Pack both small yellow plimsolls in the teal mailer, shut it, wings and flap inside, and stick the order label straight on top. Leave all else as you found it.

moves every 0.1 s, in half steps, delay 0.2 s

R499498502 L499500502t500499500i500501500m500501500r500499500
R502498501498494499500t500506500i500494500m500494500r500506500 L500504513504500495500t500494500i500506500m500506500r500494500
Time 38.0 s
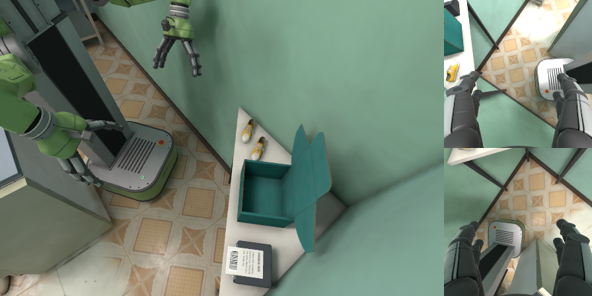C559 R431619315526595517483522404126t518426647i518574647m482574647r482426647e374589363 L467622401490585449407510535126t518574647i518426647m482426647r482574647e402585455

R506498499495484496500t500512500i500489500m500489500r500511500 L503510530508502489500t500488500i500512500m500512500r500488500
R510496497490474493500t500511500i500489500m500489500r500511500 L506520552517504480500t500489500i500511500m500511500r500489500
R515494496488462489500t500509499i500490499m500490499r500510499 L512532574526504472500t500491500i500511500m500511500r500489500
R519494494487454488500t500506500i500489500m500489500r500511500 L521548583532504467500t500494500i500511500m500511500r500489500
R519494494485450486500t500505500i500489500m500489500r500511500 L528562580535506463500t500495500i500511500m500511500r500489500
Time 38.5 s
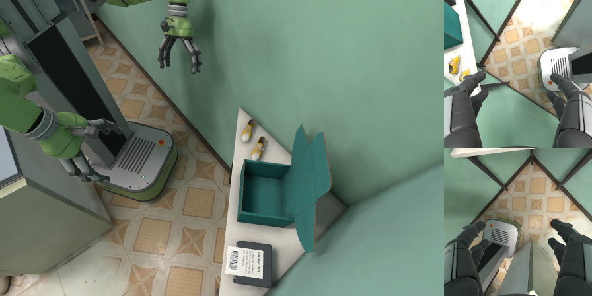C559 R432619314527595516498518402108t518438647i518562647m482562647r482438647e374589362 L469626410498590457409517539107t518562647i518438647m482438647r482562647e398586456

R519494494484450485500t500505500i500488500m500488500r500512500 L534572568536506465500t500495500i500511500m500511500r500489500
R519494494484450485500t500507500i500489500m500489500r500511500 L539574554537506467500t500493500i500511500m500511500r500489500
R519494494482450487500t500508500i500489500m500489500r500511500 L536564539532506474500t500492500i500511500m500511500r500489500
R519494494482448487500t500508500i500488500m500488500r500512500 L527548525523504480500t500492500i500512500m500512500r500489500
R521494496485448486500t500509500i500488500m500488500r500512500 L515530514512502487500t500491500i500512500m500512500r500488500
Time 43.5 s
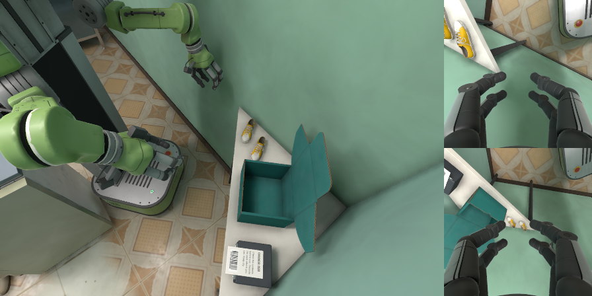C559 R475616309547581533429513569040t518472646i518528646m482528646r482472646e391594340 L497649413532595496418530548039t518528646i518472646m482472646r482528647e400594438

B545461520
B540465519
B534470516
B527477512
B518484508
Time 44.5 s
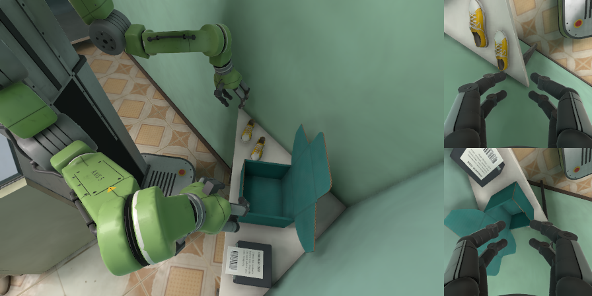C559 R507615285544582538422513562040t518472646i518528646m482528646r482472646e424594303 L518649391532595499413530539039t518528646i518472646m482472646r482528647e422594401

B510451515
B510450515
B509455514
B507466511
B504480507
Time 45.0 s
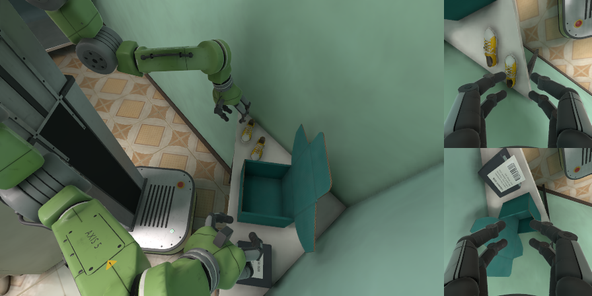C559 R513616264542581541420512558040t518472646i518528646m482528646r482472646e428594284 L519648371532595501411530536039t518528646i518472646m482472646r482528647e422594382

hold
hold
hold
hold
hold
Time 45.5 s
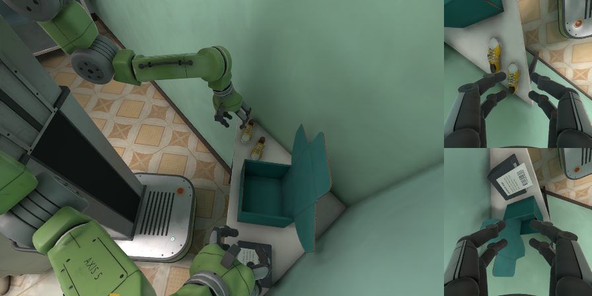C559 R514615261541582541418513556040t518472646i518528646m482528646r482472646e430594274 L518649368532595501411530534039t518528646i518472646m482472646r482528647e422594372

hold
hold
hold
hold
L512490514
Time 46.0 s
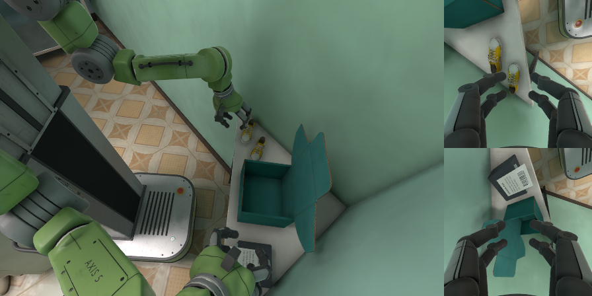C559 R515616259541581541419513557040t518472646i518528646m482528646r482472646e430594274 L519649366532595502411530534039t518528646i518472646m482472646r482528647e422594372

L529484524498500499500
L545500533
L551524538498498499500
L542534534
L526532522
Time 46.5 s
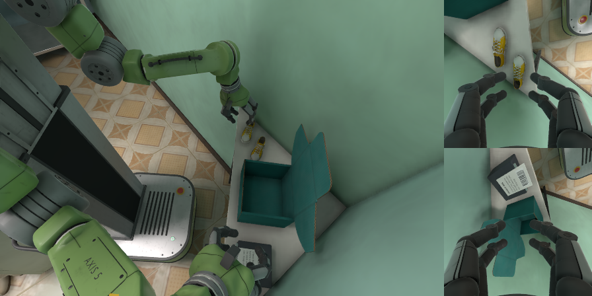C559 R515616260541581541419513557040t518472646i518528646m482528646r482472646e430594274 L526648372533595500411531533039t518528646i518472646m482472646r482528647e427594370

L510518510
hold
L496500499
hold
hold
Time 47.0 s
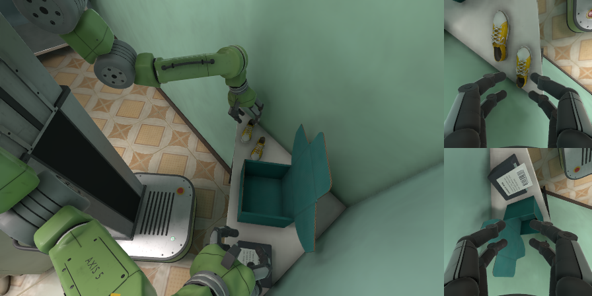C559 R515616260541582541419513557040t518472646i518528646m482528646r482472646e430594274 L531654376533594500411531533039t518528646i518472646m482472646r482528647e434596370

hold
L501516498
L504534498
L505546496
L505550496
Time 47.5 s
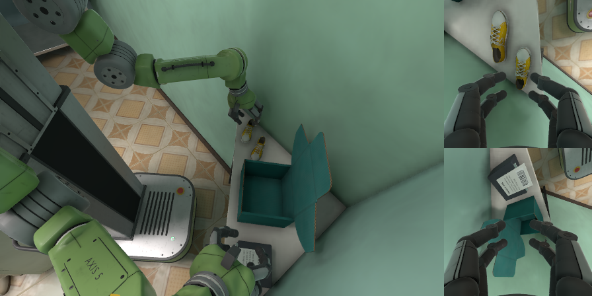C559 R515616260541582541419513557040t518472646i518528646m482528646r482472646e430594274 L531657376533594500411531533039t518528646i518472646m482472646r482528647e434596370

L505546496
L504538498
L501532498
L500526500
L497514500
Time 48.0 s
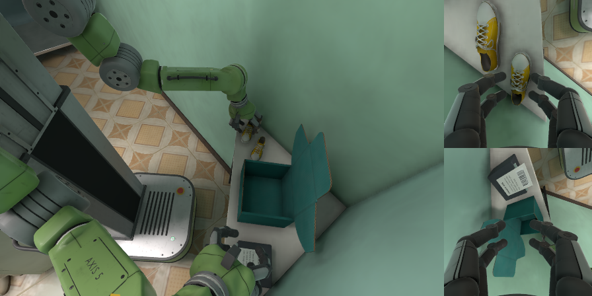C559 R515616260541582541419513557040t518472646i518528646m482528646r482472646e430594274 L533669375533594500411531533039t518528646i518472646m482472646r482528647e436598370

hold
hold
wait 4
Lt500495500i500505500m500505500r500495500
hold
Lt500495500i500505500m500505500r500495500
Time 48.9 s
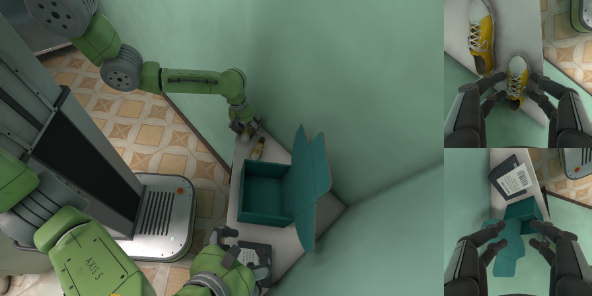C559 R515616260541582541419513557040t518472646i518528646m482528646r482472646e430594274 L533672375533594500411531533039t518528646i518472646m482472646r482528647e437599370

Lt500495500i500505500m500505500r500495500
Lt500501500i500499500m500505500r500495500
Lt500501500i500499500m500499500r500495500
Lm500499500r500495500
Lt500496499i500505499m500505499r500496499
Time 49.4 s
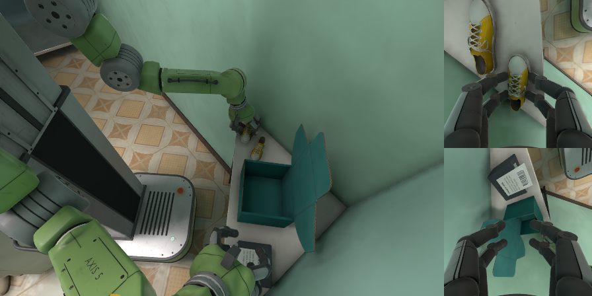C559 R515616260541582541419513557040t518472646i518528646m482528646r482472646e430594274 L533671375533594500411531533032t518524647i518476647m482478647r482520647e437599370

Lt500492498i500511497m500511497r500492497
Lt500489497i500515496m500516495r500487495
L500488500i500514496r500487495
L498468499r500487495
L499444492500510500500i500512496
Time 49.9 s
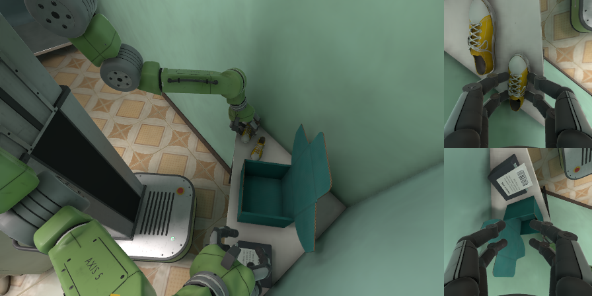C559 R515616260541582541419513557040t518472646i518528646m482528646r482472646e430594274 L533671375533594500411531533026t518521646i518478646m482480646r482518647e437599370

L500426480500524503500m500512496
L503414465499536504500
L506410452499546504500
L508418439499552504500
L509434424499556504500
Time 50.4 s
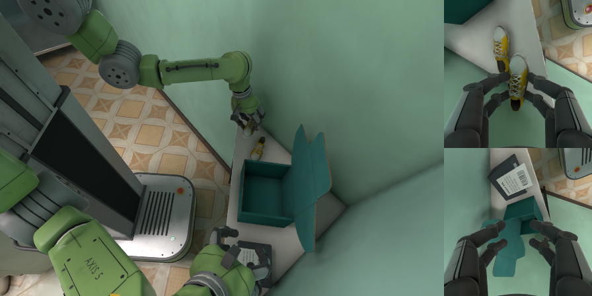C559 R515616260541582541419513557040t518472646i518528646m482528646r482472646e430594274 L533654369531595494418530550025t518521646i518479646m482480646r482517646e437597370

L509454407496556502500
L510472396496554499500
L511488388494554498500
L512496384492554497500
L512500384492554497500
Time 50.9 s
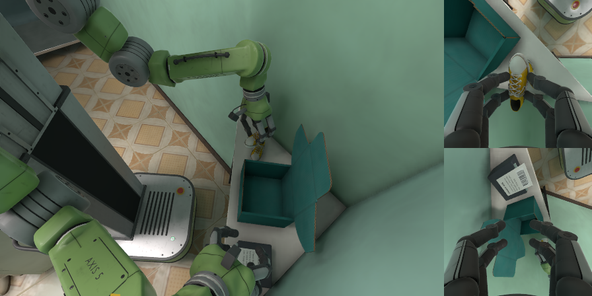C559 R515616260541582541419513557040t518472646i518528646m482528646r482472646e430594274 L536641345523595479452530583025t518521646i518479646m482480646r482517646e445594370

L512500384492554497500
L511500388492552497500
L512498394494548495500
L507498410494538495500
L505498434494528498500
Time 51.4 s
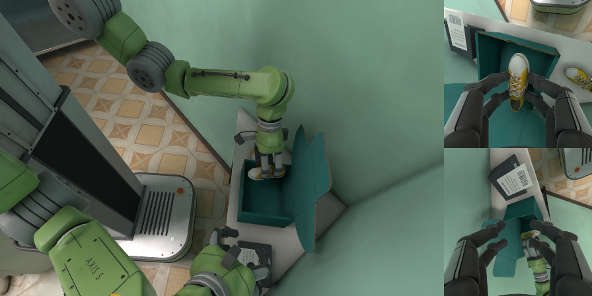C559 R515616260541582541419513557040t518472646i518528646m482528646r482472646e430594274 L539641314511593465497535594025t518521646i518479646m482480646r482517646e459592363

L503498460496518499500
L501498486498508499500
L498498499
hold
hold
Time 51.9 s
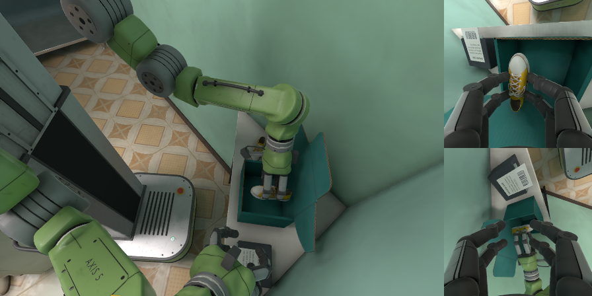C559 R515616260541582541419513557040t518472646i518528646m482528646r482472646e430594274 L541641301506592461515537591025t518521646i518479646m482480646r482517646e467590357

L501520498
L502544494
L502564491
L504570491
L503570492
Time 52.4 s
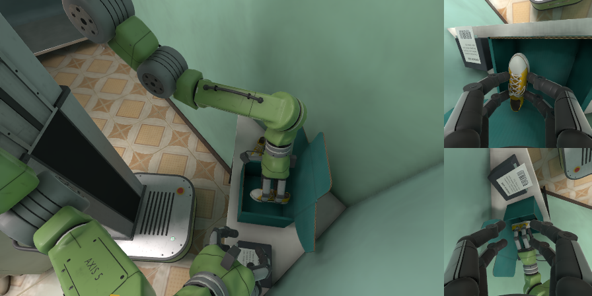C559 R515616260541582541419513557040t518472646i518528646m482528646r482472646e430594274 L541650300506592461515538591025t518521646i518479646m482480646r482517646e468591357

L503562492
L502554494
L501546496
L500538497
L500528497
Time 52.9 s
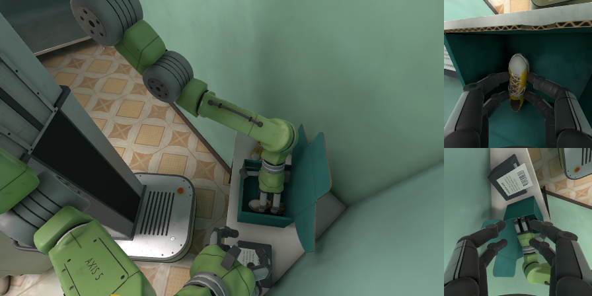C559 R515616260541582541419513557040t518472646i518528646m482528646r482472646e430594274 L543665298506592461515538591025t518521646i518479646m482480646r482517646e470592355

L500514497
hold
L499496502
hold
hold
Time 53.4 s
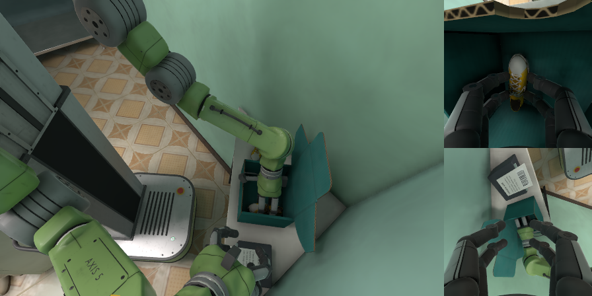C559 R515616260541581541419513557040t518472646i518528646m482528646r482472646e430594274 L543671297506592461515538591025t518521646i518479646m482480646r482517646e472592354

hold
Lt500496498i500506498m500506498r500494498
Lt500500499i500501500m500501500r500499500
Lt500501500i500499500m500499500r500501500
Lt500501500i500498500m500498500r500501500
Lt500502501i500498500m500498500r500502500
Lt500502500i500497500m500498500r500502500
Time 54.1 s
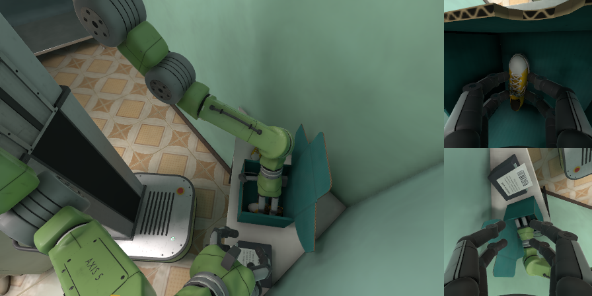C559 R515616260541581541419513557040t518472646i518528646m482528646r482472646e430594274 L543670297506592461515538591028t518523646i518478647m482479647r482519647e472592354

Lt500504500i500496500m500495500r500508500
Lt500504500i500496500
hold
hold
L498488503m500499500
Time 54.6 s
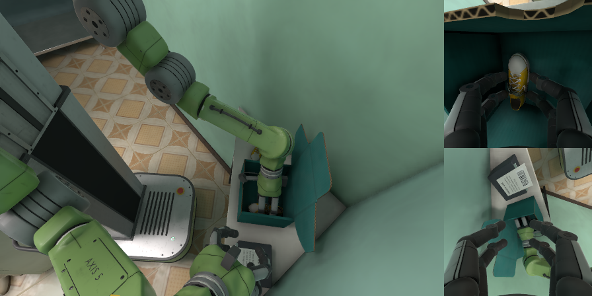C559 R515616260541581541419513557040t518472646i518528646m482528646r482472646e430594274 L543670297506592461515538591037t518527647i518474647m482474647r482525647e472592354

L495470506
L494444511
L491420516
L491408526502494501500e479500514
L492410541506484505500e482500514
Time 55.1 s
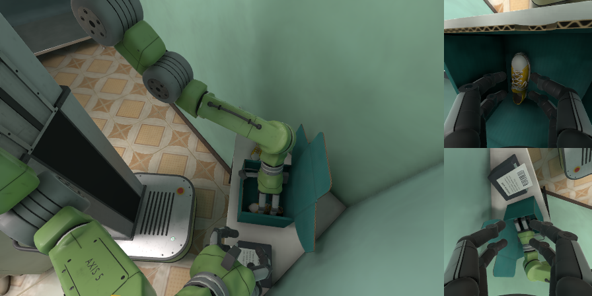C559 R515616260541581541419513557040t518472646i518528646m482528646r482472646e430594274 L542664298506592461515538591039t518528647i518472647m482472647r482528647e470593355

L494428555511470508500e485496514
L498454563513458512500e489492512
L500476570514452511500
L501486573517450510500
L499492572516450509500
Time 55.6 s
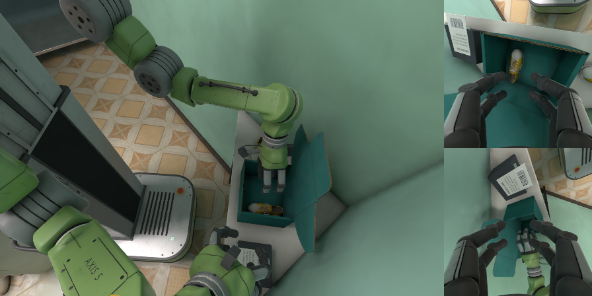C559 R515616260541581541419513557040t518472646i518528646m482528646r482472646e430593274 L541644310509595469494532595039t518528647i518472647m482472647r482528647e464592359

L501498573515448506500
L499506572515448504500
L499512572515448504500
L499522569514448501500
L499528564514450498500
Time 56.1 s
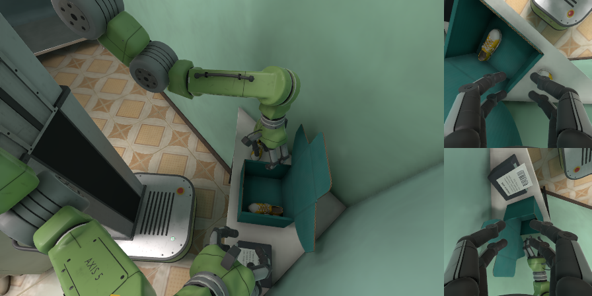C559 R515616260541581541419513557040t518472646i518528646m482528646r482472646e430593274 L541643332513599490444516581039t518528647i518472647m482472647r482528647e460591363

L497532560514452498500
L499534554514454495500
L498530546511460496500
L499522534508470496500
L500512520505482496500
